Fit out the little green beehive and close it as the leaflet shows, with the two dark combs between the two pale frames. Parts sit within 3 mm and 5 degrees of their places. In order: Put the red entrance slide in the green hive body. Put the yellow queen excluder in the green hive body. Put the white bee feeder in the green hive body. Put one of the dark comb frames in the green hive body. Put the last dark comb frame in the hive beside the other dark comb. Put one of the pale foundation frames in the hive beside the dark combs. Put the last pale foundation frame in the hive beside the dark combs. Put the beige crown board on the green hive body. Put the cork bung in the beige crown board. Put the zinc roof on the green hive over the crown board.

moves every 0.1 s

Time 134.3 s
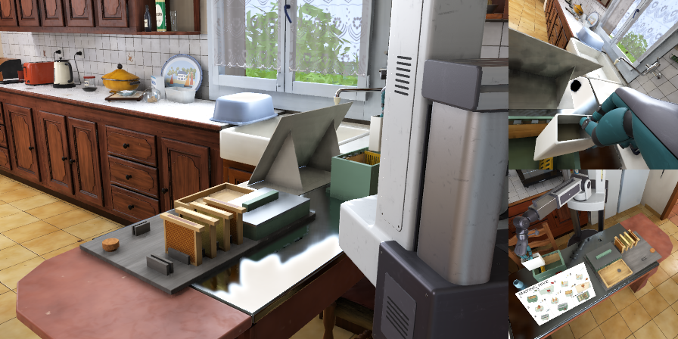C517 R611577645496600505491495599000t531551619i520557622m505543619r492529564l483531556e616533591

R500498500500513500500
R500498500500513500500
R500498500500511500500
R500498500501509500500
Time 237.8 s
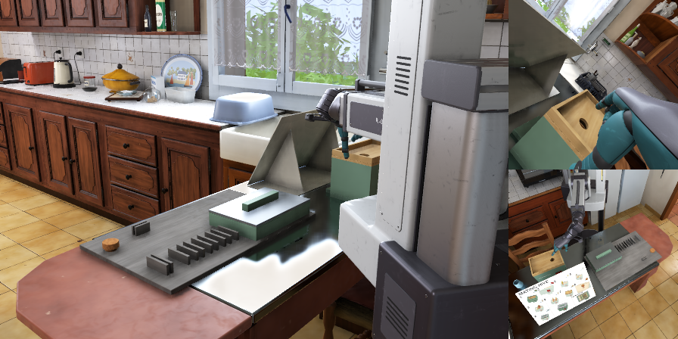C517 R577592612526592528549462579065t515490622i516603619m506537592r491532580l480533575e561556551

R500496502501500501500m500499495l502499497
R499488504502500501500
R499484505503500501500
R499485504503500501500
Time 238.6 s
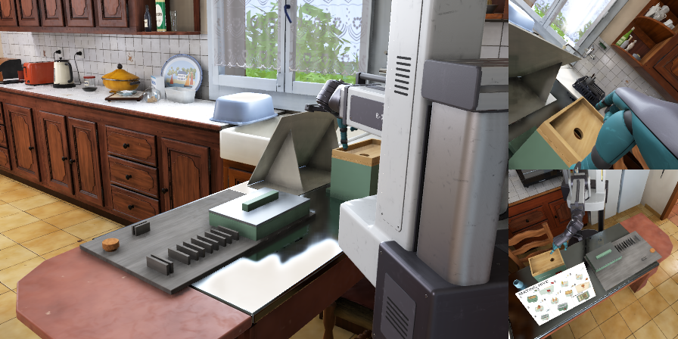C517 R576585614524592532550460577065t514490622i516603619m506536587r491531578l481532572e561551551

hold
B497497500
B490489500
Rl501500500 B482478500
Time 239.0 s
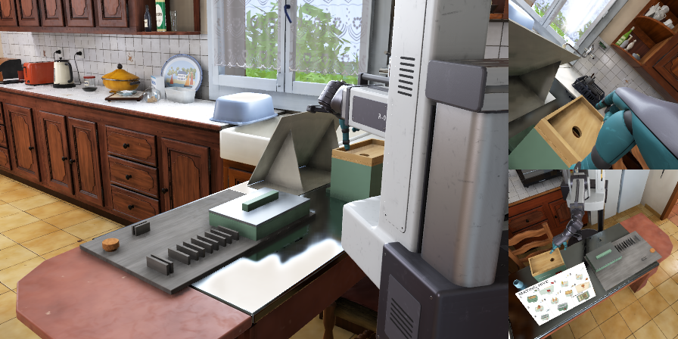C517 R579586612525592532550460577065t515490622i516603619m506536587r491531578l481532571e563551550

B474469500
B472466500
B474469500
B480476500
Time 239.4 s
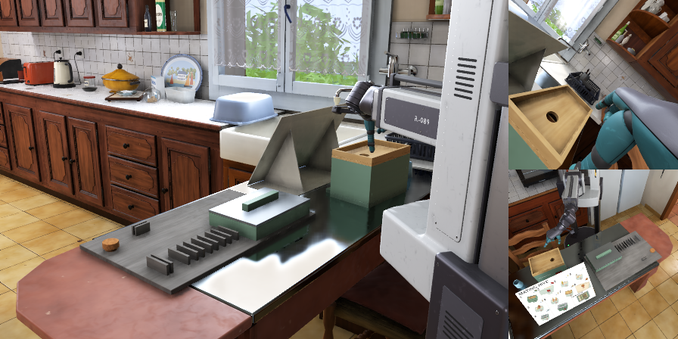C517 R595585604524592532550460577065t514490622i516603619m506536587r491531578l481532571e579551542

B489487500
hold
hold
hold
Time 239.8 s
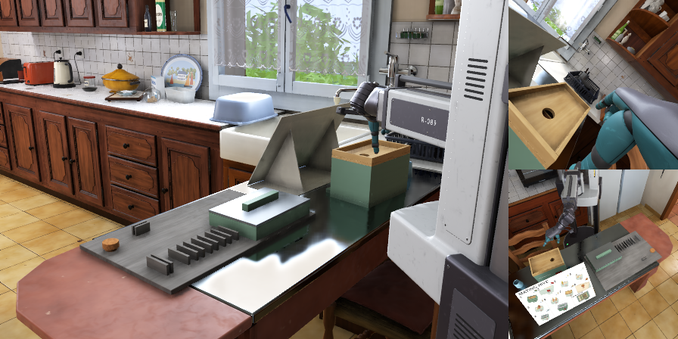C517 R596586603525592532550460577065t514490622i516603619m506536587r491531578l481532571e582551540

hold
hold
hold
hold
R489497502503499502500t501505501i500498501
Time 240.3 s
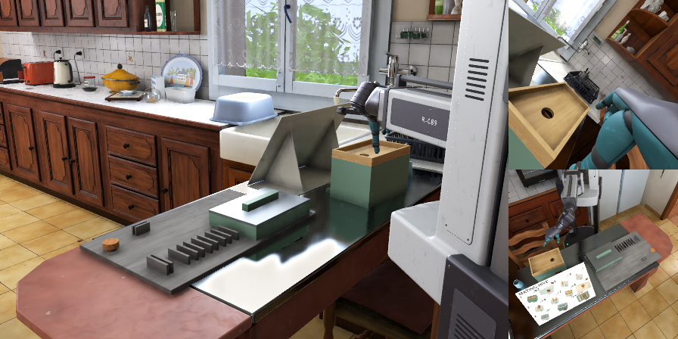C517 R597585603524592532550460577065t514490622i516603619m506536587r491531578l481532571e582551540

R476494502506497505500t500508501i499495502
R461494500508496507500t500511500i499492502
R452496499509495509500t500511500i499490503
R446497496509494510500t500510499i500490502
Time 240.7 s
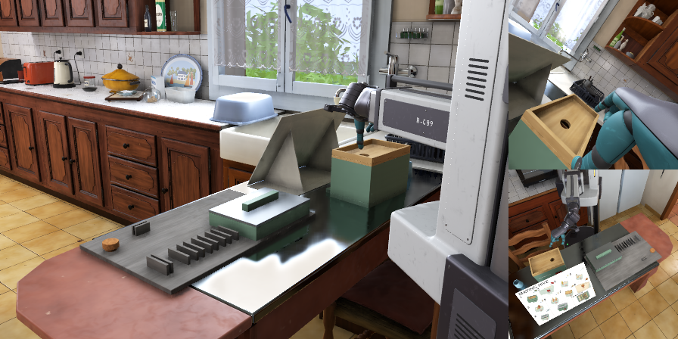C517 R582583603515589542550456575050t515501622i515595621m506536587r491531578l481532571e574551537

R446498494509493511500t500510500i500492502
R445499491508493511500t500510500i500492501
R445501489507493511500i500492501
R446501488506493511500t500502501i500486501m500499499r500500498l501500499
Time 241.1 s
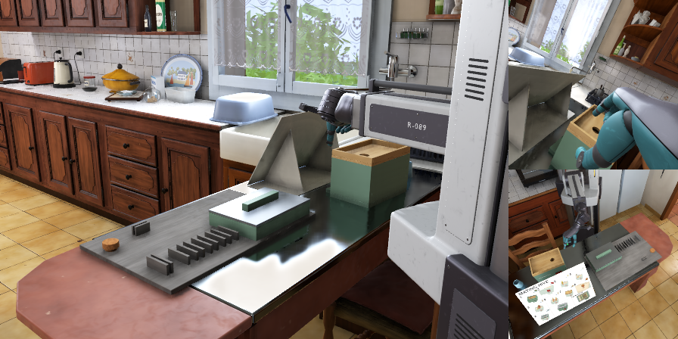C517 R558582600498585553549455574034t515512622i515585623m506536587r491531578l481532571e562554530

R446501488505493511500t500493500i500496500m501500500r500500499l501500500
R446502487504493510500t500496500
R447503485503493510500t500500499m500500501
R448504484502493510500
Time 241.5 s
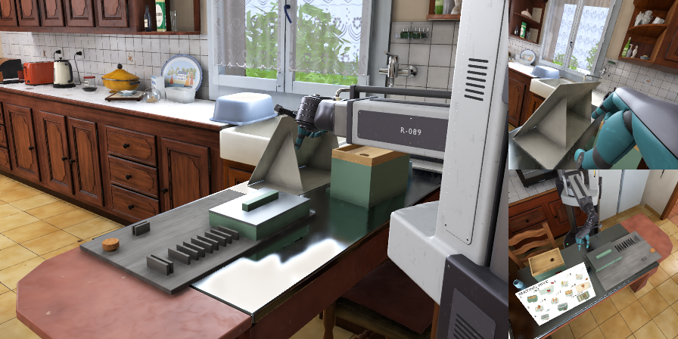C517 R534583594481579558549457576035t515509622i515580623m507536587r491531578l481532571e550556524

R447504483502493510500t500505500
R448505482501493510500t501511499i501492500m500500499r500500499l501500499
R449506481500493509500t502526495i502475497m500498496r500499496l502499497
R450507480500494508500t500499500i500502500m500501500r500500501l501500500
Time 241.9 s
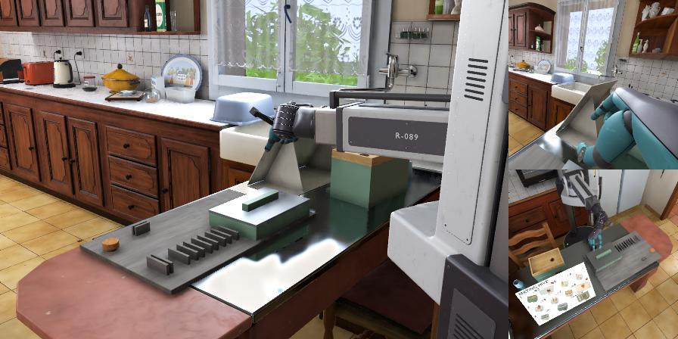C517 R512585586465574557547461579018t516521621i516572623m506536586r491531577l482532570e537559518

R449507479499494508500t499496501i499506500m500501501r500500501
R450508479498494508500t499487502i499516500m500501502
R451509478498494508500
R452510476498494507500t500497500i500503500
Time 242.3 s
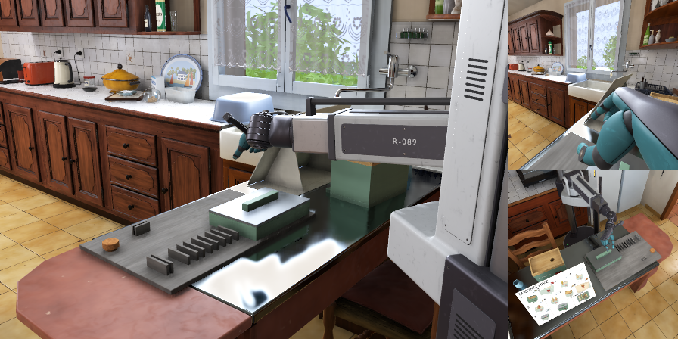C517 R490588577453570553545467583028t515516622i515580623m506536587r491531578l482532570e524562512

R452511475497494507500
R453512475496495506500
R453513474495495505500
R454514474495496505500
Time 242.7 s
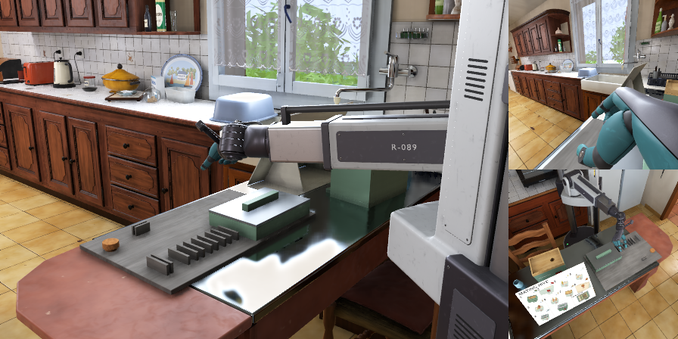C517 R469593566443568546541475588029t515515622i515581623m506536587r491531578l482532570e510566506

R455515473495496504500
R455516472495496503500
R455517471495496503500
R456519470494496502500
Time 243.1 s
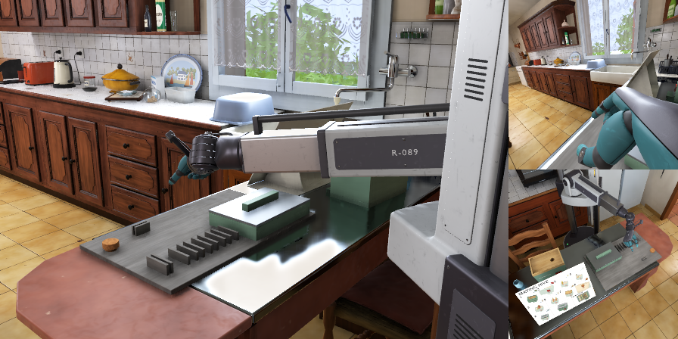C517 R449600553438568539538483591029t515515622i515581623m506536587r491531578l482532570e495570498

R458520470493497501500
R459521469493498500500
R460522469493498499500
R461524469493498498500
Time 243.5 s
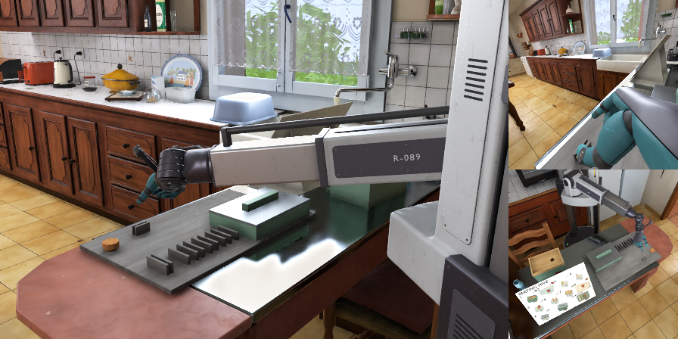C517 R433607542437571532536491593029t515515622i515581623m506536587r491531578l482532570e479575490

R462526469493498497500
R467525470494499497500
R472524473494500496500
R481521481495500496500
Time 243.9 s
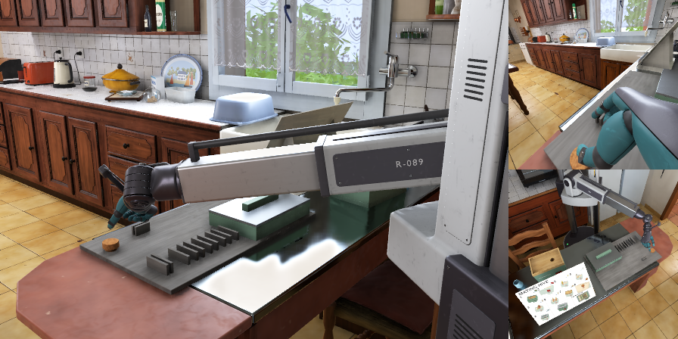C517 R417620527440576524535498594029t515515622i515581623m506536587r491531578l482532570e464580482

R488517487497499497500
R496510494
R499503499499500499500
hold
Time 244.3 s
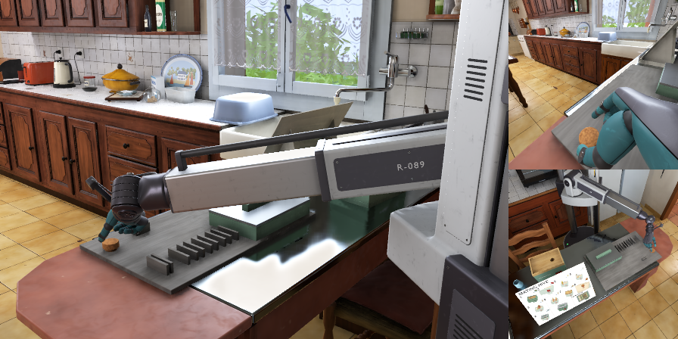C517 R413625523442579521534500594029t515515622i515581623m506536587r491531578l482532570e460583480

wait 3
R501499501
hold
R501499501
hold
hold
R500508502
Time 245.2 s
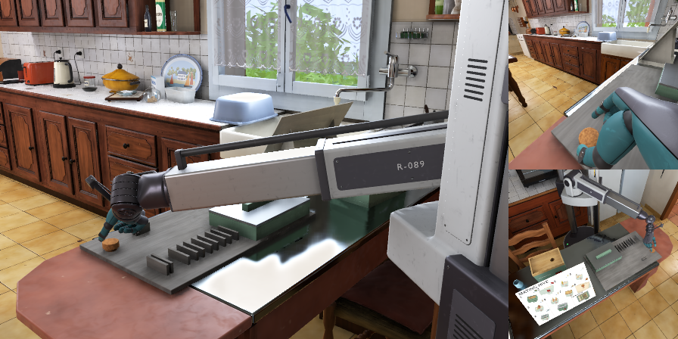C517 R413624523442579521534500594029t515515622i515581623m506536587r491531578l482532570e460583480

R500516502
R500518502
R501515501
R501509501
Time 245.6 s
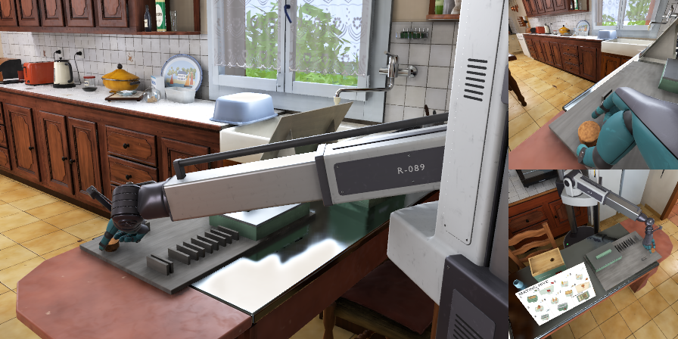C517 R413631524442579521534500594029t515515622i515581623m506536587r491531578l482532570e459589480

R501503501
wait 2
Rt500503500
Rt500504500i500498500
Rt500504500
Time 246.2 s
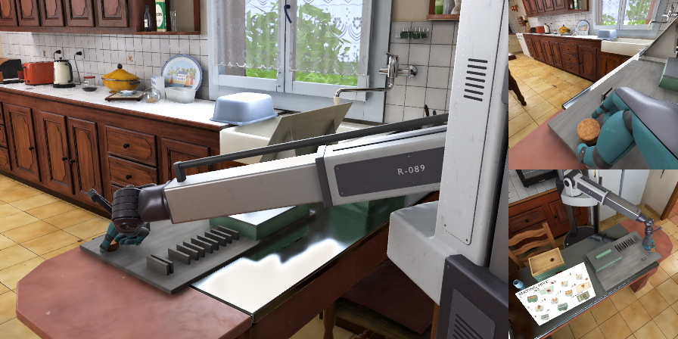C517 R413632524442579521534500594027t515516622i515581623m506536587r491531578l482532570e459590480

hold
Ri500498500
hold
Rt500496500
hold
Rt500496500
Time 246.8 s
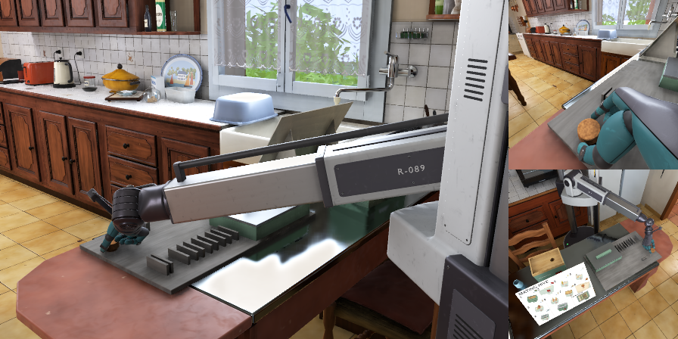C517 R413632524442579521534500594026t515516622i516578623m506536587r491531578l482532570e459590480

Ri499499500
hold
Rt500505500i500499500m500500499r500500499
Rt500501500i500504500m499500500r500500499
Rt500504500i500501500m500500501r500500499
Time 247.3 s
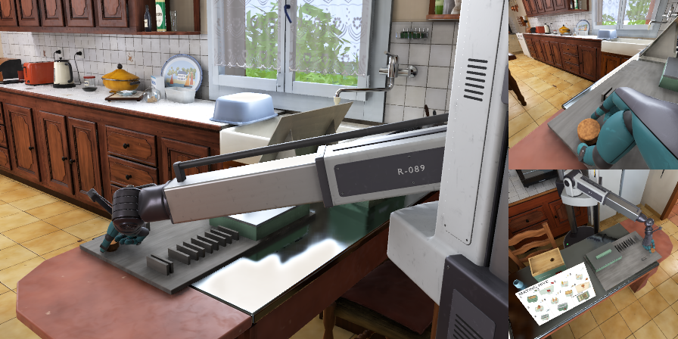C517 R413632524442579521534500594025t515516622i515577623m506536586r491531578l482532570e459590480

Rt500503500m500500501r500500501
Ri500500499r500500501
Ri500501500r499500500
Rt500503500i500499500r500500499
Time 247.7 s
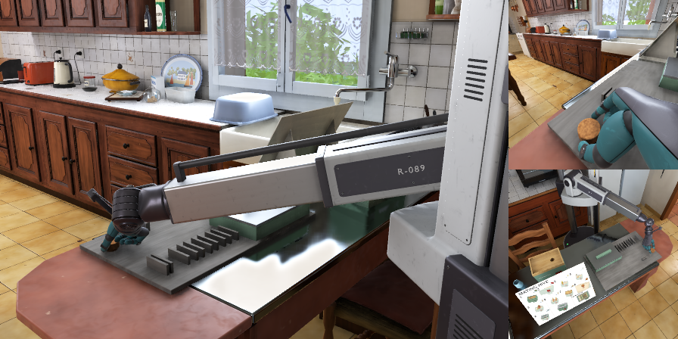C517 R413632524442579521534500594023t515520622i515579623m506536587r491531579l482532570e459590480

Rt500503500i500495500
Rt500503500i500498500
Rt500504500
Ri500498500
Rt500504500i500494500
